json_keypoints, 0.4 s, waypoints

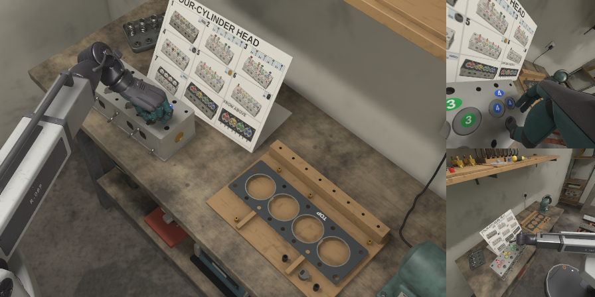R 568 335 130, 0 -12 -99, 78 -62 7, 33, tips 15 24 121, 24 71 123, 6 72 123, -9 31 78, -18 32 71. Base. Camera 266 -555 1274, 29 51 -81, 87 -50 0
{"arm": {"points": [568.3, 349.6, 249.3, 547.4, 351.4, 128.2, 588.8, 318.7, 132.1], "thumb": [14.8, 23.6, 121.4], "index": [23.8, 71.0, 122.5], "middle": [5.9, 72.0, 122.7], "ring": [-8.6, 31.3, 78.2], "little": [-18.4, 32.3, 70.5]}, "base": [0.0, 0.0, 0.000]}

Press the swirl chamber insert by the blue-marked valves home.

{"arm": {"points": [569.4, 348.2, 246.2, 549.6, 349.4, 124.9, 590.9, 316.8, 129.3], "thumb": [15.7, 23.7, 122.4], "index": [23.9, 71.5, 122.9], "middle": [5.9, 71.7, 122.7], "ring": [-8.6, 31.1, 77.6], "little": [-18.2, 32.5, 71.2]}, "base": [-0.3, 0.3, 0.000]}
